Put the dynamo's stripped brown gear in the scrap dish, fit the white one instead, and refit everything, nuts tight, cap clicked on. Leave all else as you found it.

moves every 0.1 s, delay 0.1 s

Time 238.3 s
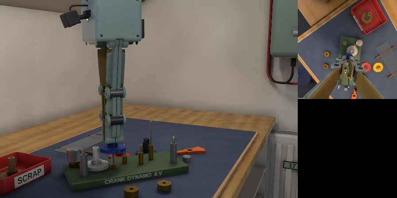C510 R482541402500600500461500592011e556377356

R500506500
R500506500
R500506500
R500506500
R500505500
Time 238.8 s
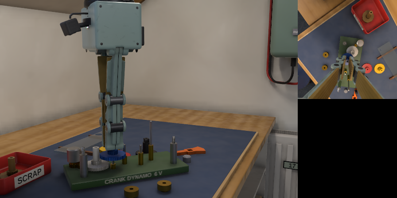C510 R482545402500600500461501592011e555379357

R500506500
R500505500
R500506500
R500504500
hold
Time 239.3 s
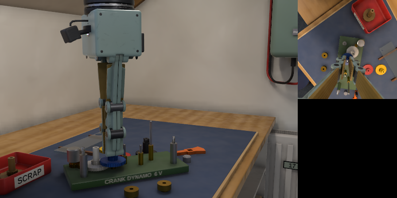C510 R482548402501600499461501592011e554381358

R500501500
hold
hold
R500501500500500500516
hold
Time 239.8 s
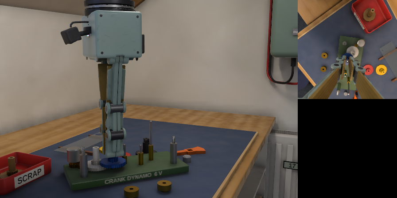C510 R482548402500600500461500592011e554380358

hold
hold
hold
hold
hold
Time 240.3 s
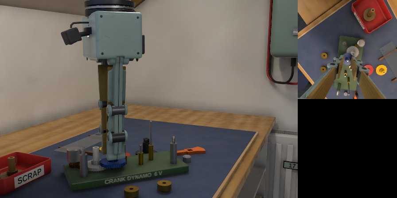C510 R482548402500600500461500592027e554380358

hold
R500491500
R500483500
R500481502
R499487506
R497495516
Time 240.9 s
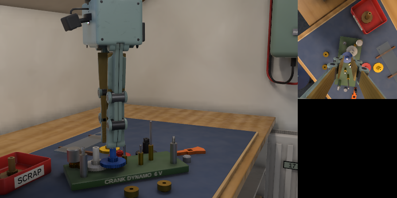C510 R482541403500600500461500592027e556377357

R496500526
R495507537
R494510544
R492511547
R493512546
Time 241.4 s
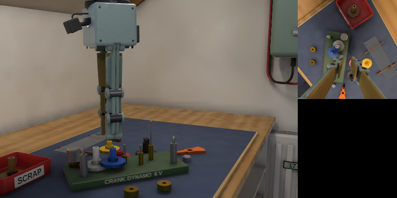C510 R479544422501600499461502592027e555389368

R493512544
R494512540
R495511530
R497509520
R499505509
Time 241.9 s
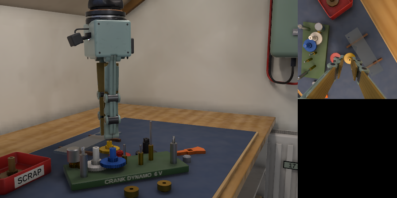C510 R476550441501600498461502592027e553403379

hold
hold
hold
R499505500
R499510500
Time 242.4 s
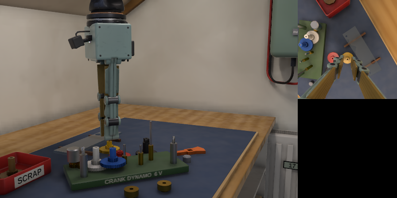C510 R476550441500600500461500592027e553403379

R500512500
R500509500
R500505500
hold
hold
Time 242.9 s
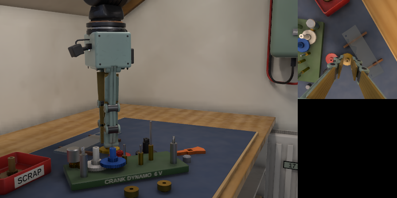C510 R475555441500600500461500592027e553406380

R500499500500500500473
R500500500
hold
hold
hold
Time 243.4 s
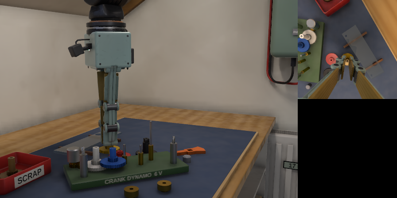C510 R475554441500600500461500592011e553405380

hold
hold
hold
R501492498
R502482493
R506472483
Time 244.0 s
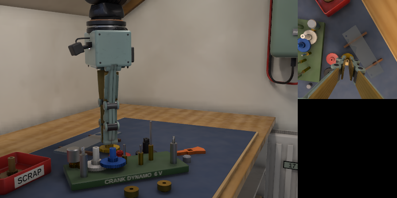C510 R476551440500600500461500592011e554402378

R509470474
R512472466
R514476461
R515482457
R515486456
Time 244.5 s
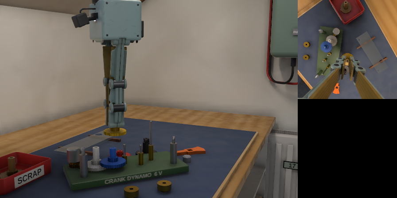C510 R483538422499600501461498592011e559381366

R513494462
R510500469
R506508482
R503512492
R500509499
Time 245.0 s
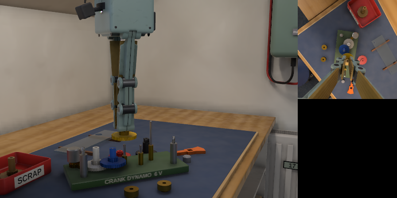C510 R487539408500600500461500592011e560374359

R500503500
hold
hold
hold
R499501500
R499502500
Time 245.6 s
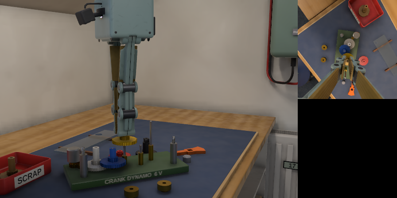C510 R487539408500600500461500592011e560375360

R499504500
R500504500
R500505500
R500505500
R500505500
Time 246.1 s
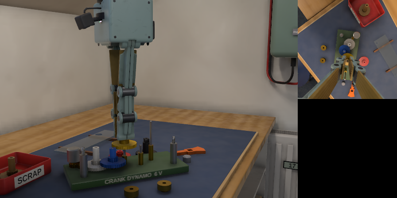C510 R487542408500600500461500592011e559377360

R500505500
R500505500
R500505500
R500505500
R500506500
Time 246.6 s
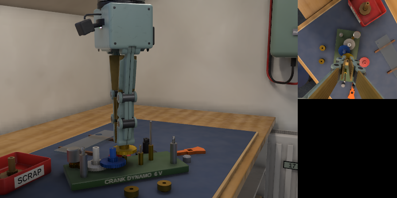C510 R487544408500600500461500592011e558378361

R500506500
R500505500
hold
R500501500
hold
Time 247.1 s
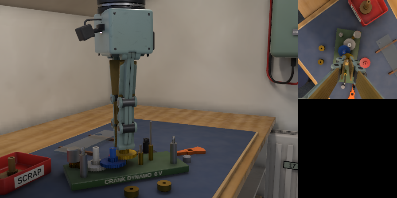C510 R487546408500600500461500592011e557379362

hold
R500501500500500500516
hold
hold
hold
hold
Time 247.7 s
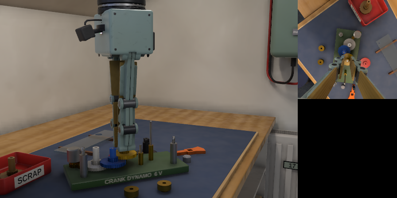C510 R487547408500600500461500592027e557379362

hold
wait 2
R500491500
R500483502
R499480508
R497486516
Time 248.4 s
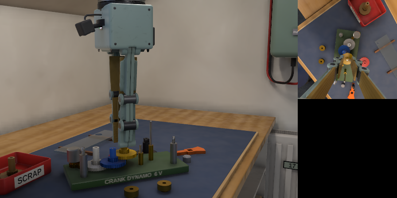C510 R487542409500600500461500592027e559376361

R494498527
R493511534500500500503
R493524536
R494527531
R496524521
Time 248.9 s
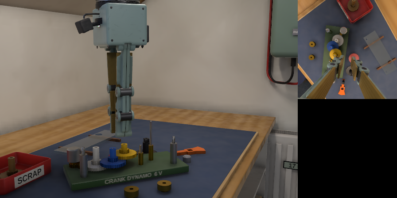C510 R484545424501600499461501592030e557389371

R498519511
R499510503
R500504501
hold
hold
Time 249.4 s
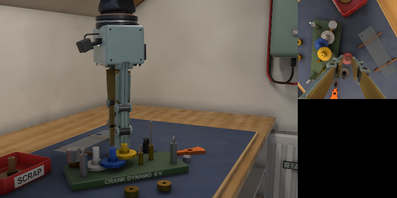C510 R483552428500600499461501592030e556393373

R500505500
R500511500
R500512500
R500509499
hold
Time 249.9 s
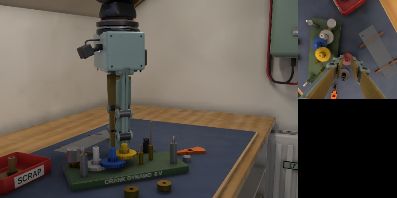C510 R483556429500600500461500592030e555395374

R500502500
hold
R500500500500500500478
hold
hold
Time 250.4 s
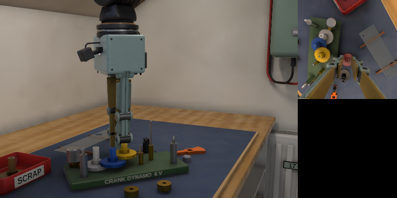C510 R483556428500600500461500592029e554395374

hold
hold
hold
hold
hold
R501491498
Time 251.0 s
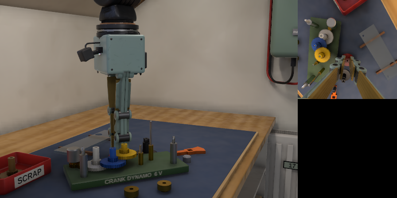C510 R483556428500600500461500592016e554395374

R503481495
R507469488
R510463482
R513461477
R515461474
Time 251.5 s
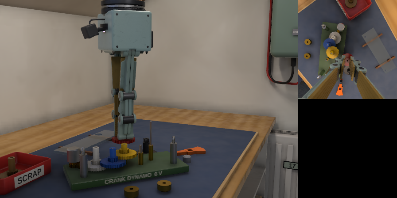C510 R487541421498600501461498592016e561379367

R516464472
R516466473
R513475477
R510486482
R506501489
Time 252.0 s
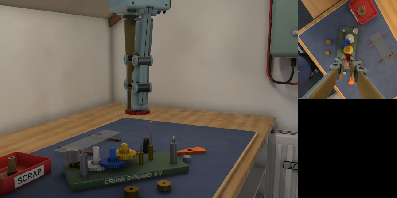C510 R495526408499600501461498592016e569363357

R502514496
R500528500
R500534500
R500530500
R500521500
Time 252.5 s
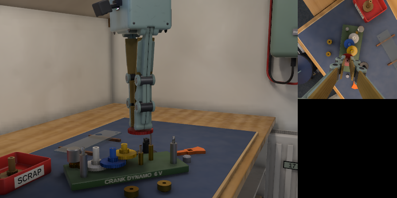C510 R495539407501600499461501592016e564371360

R501510500
hold
R500499500
hold
hold
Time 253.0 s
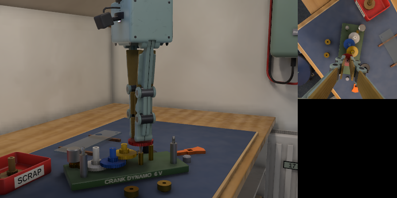C510 R495541407500600500461500592016e563372360

hold
R500499500
hold
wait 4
R500502500
R500504500
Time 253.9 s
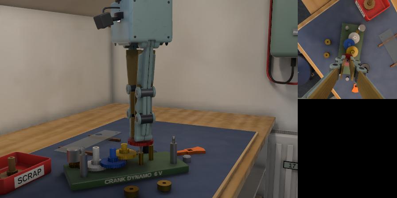C510 R495541407500600500461500592016e563372360

R500505500
R500505500
R500505500
R500506500
R500506500
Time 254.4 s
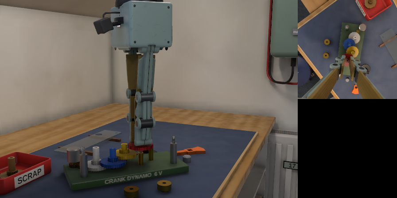C510 R495544407500600500461500592016e562374361

R500506500
R500506500
hold
hold
hold
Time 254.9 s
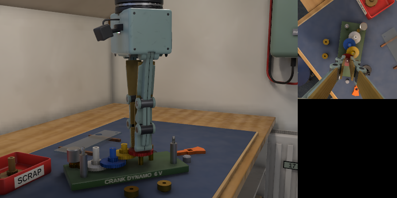C510 R495546407500600500461500592016e561375362

hold
hold
R500501500
hold
hold
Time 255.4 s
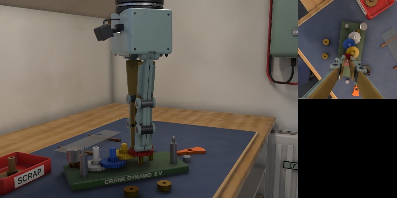C510 R496546407500600500461500592016e561375362

R500502500500500500514
hold
hold
R500500500
hold
hold
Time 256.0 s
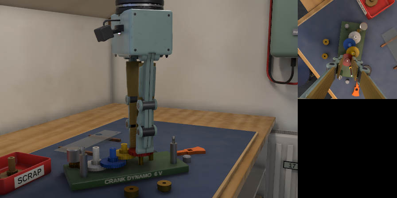C510 R496547407500600500461500592030e561375362

R500490500
R500478502
R501465506
R501461513500500500497
R503467523
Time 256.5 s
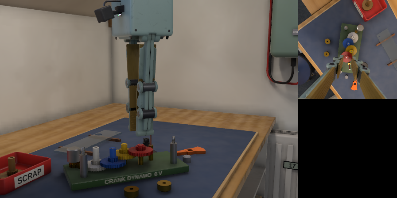C510 R496534410499600501461499592030e566368360

R503481533500500499496
R504502540
R505519542
R504532537500500500500
R502537528
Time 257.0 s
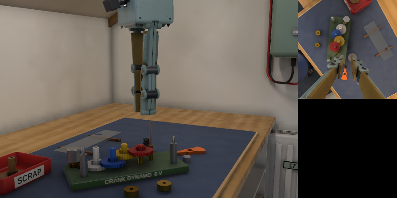C510 R498536429501600499461501592026e567376371

R502532515
R501523507
R500512502
R500505500
hold
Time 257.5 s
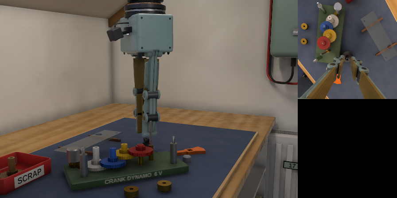C510 R498546434501600500461501592026e565384376

hold
R500506500
R500511500
R500512500
R500508500
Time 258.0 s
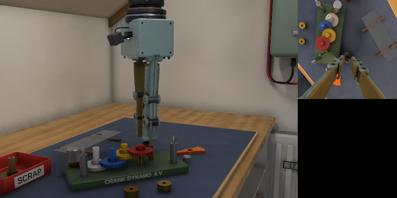C510 R498550434500600500461500592026e564385377

R500503500
hold
hold
R500500500500500500474
hold
hold
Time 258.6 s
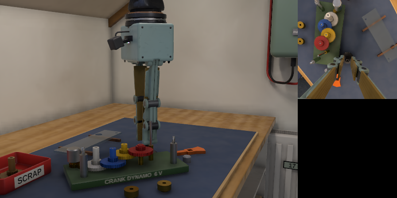C510 R498551434500600500461500592023e564386377

hold
hold
hold
hold
hold
R500491500
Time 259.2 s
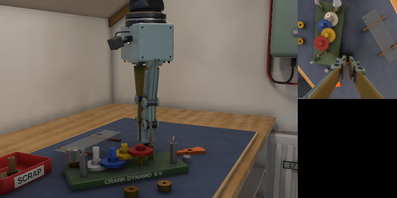C510 R498551434500600500461500592010e564386377

R500481500
R500468498
R500461494
R502457487
R502458481
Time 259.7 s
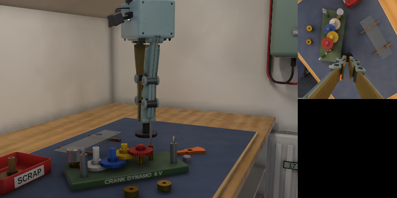C510 R498534431499600501461499592010e569375371

R503464474
R504470469
R504484469
R503497473
R502509483
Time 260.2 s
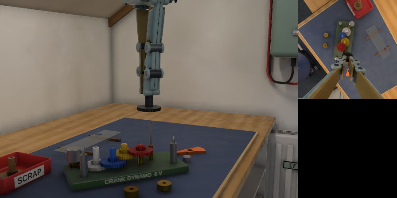C510 R500521416500600502461498592010e573362360

R502513491
R501509497
hold
R500500500
hold
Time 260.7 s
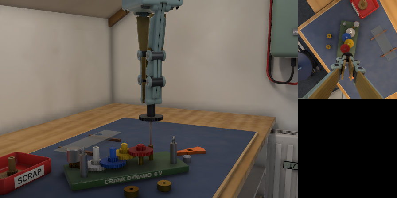C510 R501525414500600500461500592010e572363360

hold
hold
R500501500
R500504500
R500505500
R500506500
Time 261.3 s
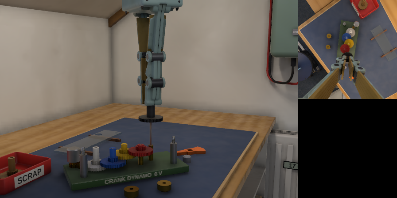C510 R501526414500600500461500592010e571364360

R500505500
R500506500
R500505500
R500506500500500501500
R500506500
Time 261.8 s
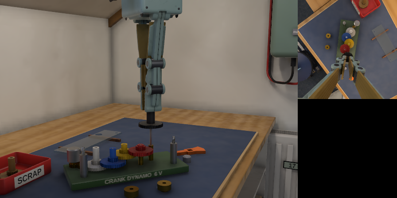C510 R501529414500600500461500592010e570365361

R500506500
R499505500
R499505500
R500506500
R500506500
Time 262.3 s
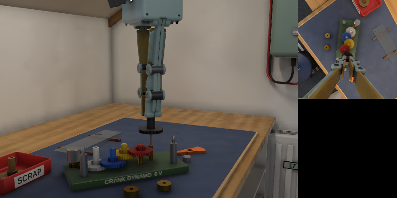C510 R501532414500600500461500592010e569367362

R500506500
R500506500
R500506500
R499505500
R499505500
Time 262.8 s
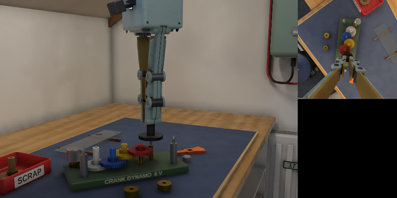C510 R501535414500600500461500592010e568369363

R500506500
R500506500
R500505500
R499505500
hold
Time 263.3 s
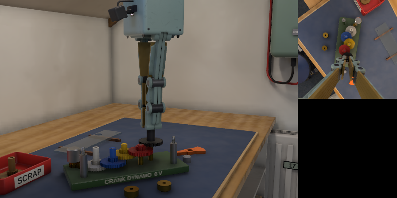C510 R501538414500600500461500592010e567370364

hold
R500501500
hold
R500501500500500500515
hold
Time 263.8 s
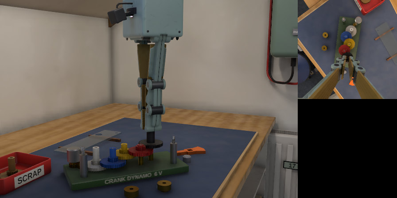C510 R501539414500600500461500592010e567370364

hold
hold
hold
hold
R500490500
R499480501500500500503
